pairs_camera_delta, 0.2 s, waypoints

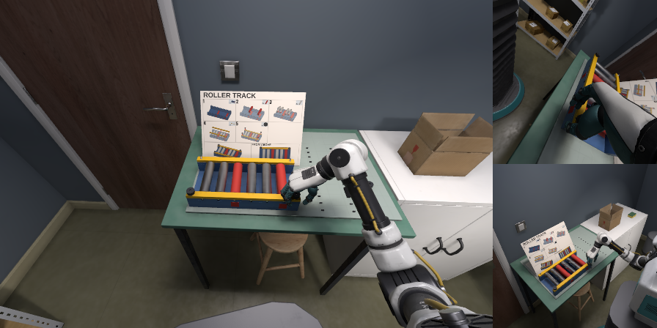R 164 120 666, 1 71 71, -100 -3 4, 33, tips 15 23 124, 24 70 125, 6 71 125, -10 40 66, -21 39 60. Base. Camera 654, 0 -71 -71

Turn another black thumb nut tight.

position x=+17 y=-14 z=+14 rotation rx=-0.2 ry=-0.1 rz=+0.2 grip=-1 thumb thumb_x=+0 thumb_y=+1 thumb_z=+0 index index_x=+0 index_y=+0 index_z=+0 middle middle_x=+0 middle_y=+0 middle_z=+0 ring ring_x=+0 ring_y=+0 ring_z=+0 little little_x=-1 little_y=+0 little_z=+0 | base forward=+0 left=+0 turn_left=+0.0
